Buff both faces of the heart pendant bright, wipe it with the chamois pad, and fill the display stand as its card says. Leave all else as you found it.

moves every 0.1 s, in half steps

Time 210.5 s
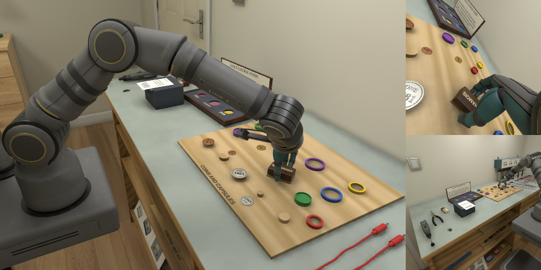C530 R544602393500600500555500584046t513510604i518568605m504569605e461528386

hold
Rt500503500i500497500m500497500
Rt500505500i500495500m500495500
Ri500495500m500495500
Rt500504500i500495500m500495500
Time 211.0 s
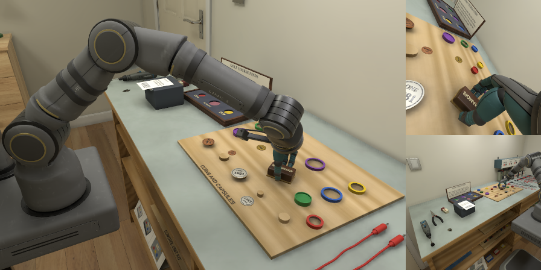C530 R544602393500600500555500584038t513514605i518564605m504565605e461528386

Rt500504500i500495500m500495500
Rt500504500i500495500m500495500
Rt500504500i500495500m500495500
Rt500499500i500499500m500497500
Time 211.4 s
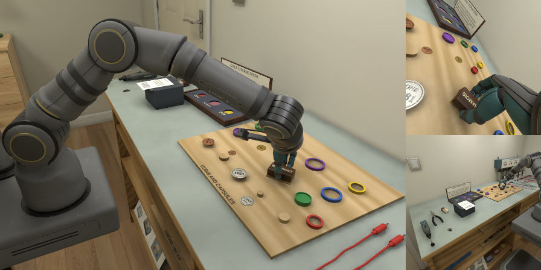C530 R544602393500600500555500584031t513516605i518560606m504560606e461528386

Rt500506499i500496499m500499499
Rt501513497i500493498m500497498
Rt501519495i500490497m500496498
Rt501517496
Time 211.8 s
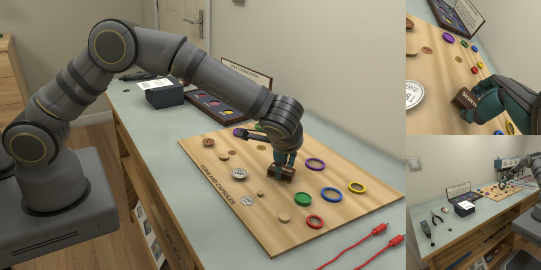C530 R544602393500600500555500584029t513518604i518559605m504560605e461528386

Ri499489497m500494498
Rm500494499
hold
hold
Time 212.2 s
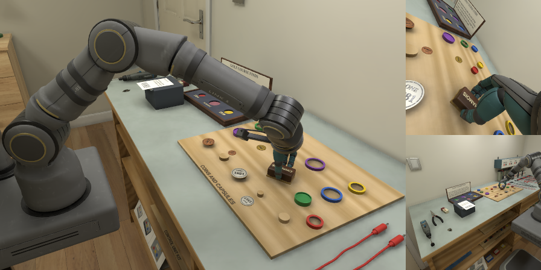C530 R544602393500600500555500584029t513518604i517559605m504560605e461528386

R500488500
R499472502
R492436511
R482402524
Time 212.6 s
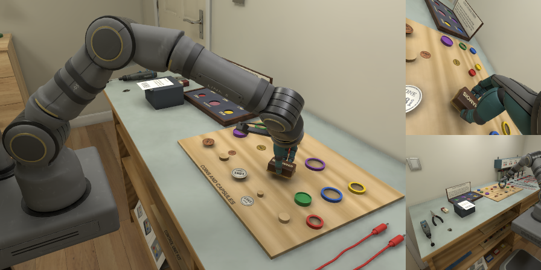C530 R544597394500600500555500584029t513518604i517559605m503560605e460526386

R465386547
R449390568
R434406587
R426420598
